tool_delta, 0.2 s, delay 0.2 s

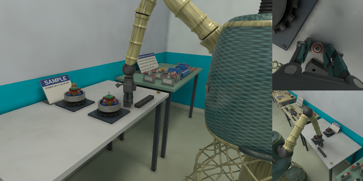R -37 460 1067, 0 100 0, 18 0 98, 48. Base. Camera 483, 1 33 94, 100 -3 0

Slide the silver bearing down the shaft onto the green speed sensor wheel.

R500499503500500500500 B500500500
